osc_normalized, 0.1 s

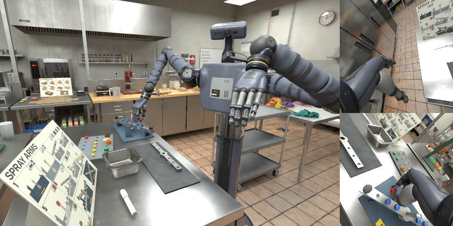R 266 -484 1034, 0 -1 -100, 100 0 0, 7, tips 15 31 124, 16 61 125, 6 45 63, -10 43 56, -22 42 51. L 563 238 1245, 0 0 -100, -100 0 0, 96, tips 15 12 123, 21 -106 124, 4 -106 125, -13 -107 122, -28 -104 102. Base. Camera 1100 383 1392, -77 -58 -26, -60 80 1

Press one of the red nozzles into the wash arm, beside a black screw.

[-0.059, 0.035, -0.032, 0.003, -0.002, 0.056, 1.00, 0.000, 0.000, 0.000, 0.000, 0.000, 0.000, 0.000, 0.000, 0.000, 0.000, 0.000, 0.000, 0.000, 0.000, 0.000, 0.000, 0.000, 0.000, 0.000, 0.000, 0.000, -1.00, 0.000, 0.000, 0.000, 0.000, 0.000, 0.000, 0.000, 0.000, 0.000, 0.000, 0.000, 0.000, 0.000, 0.000, 0.000, 0.000, 0.000, 0.000]
